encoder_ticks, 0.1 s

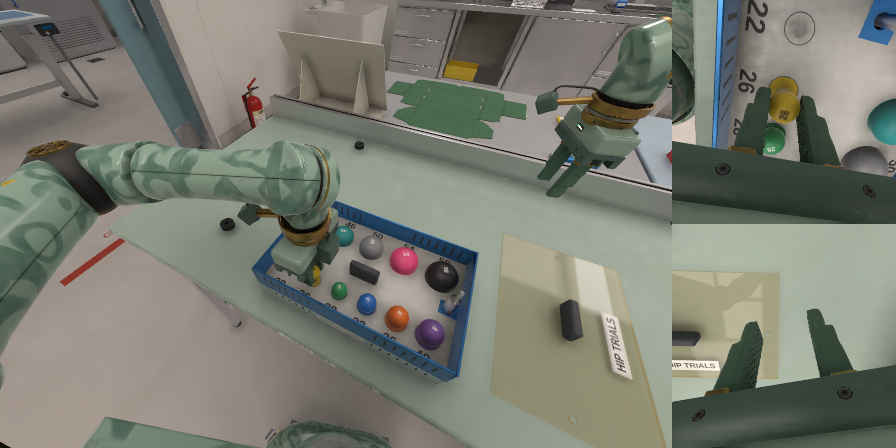R joints 124 45 -114 74 -106 104 -93, 601 -342 161, 0 -1 -100, 100 -7 0, 40. L joints 93 30 -84 123 123 -117 23, 397 83 74, 0 0 -100, 95 -32 0, 24. Torso joints 227. Base. Camera 192 11 456, 64 9 -76, 14 -99 0
3463,2554,752,2894,838,3233,995,40,3109,2385,1089,3451,3444,713,2315,24,227,0,0,2048

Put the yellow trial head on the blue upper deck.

3462,2554,752,2893,839,3232,995,40,3086,2384,1086,3444,3424,713,2308,0,228,0,0,2048
